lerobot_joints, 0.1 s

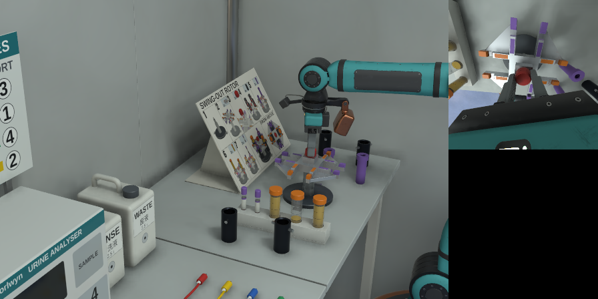R joints -12 -20 114 0 86 165, 448 80 994, 0 0 -100, 44 -90 0, 31. Camera -252 1646 1730, 49 -77 -40, -84 -54 1
{"j1.pos": -11.7, "j2.pos": -19.5, "j3.pos": 113.9, "j4.pos": 0.0, "j5.pos": 85.6, "j6.pos": 165.4, "grip.pos": 28}

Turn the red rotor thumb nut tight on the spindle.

{"j1.pos": -11.8, "j2.pos": -19.5, "j3.pos": 114.0, "j4.pos": 0.1, "j5.pos": 85.5, "j6.pos": 165.7, "grip.pos": 19}
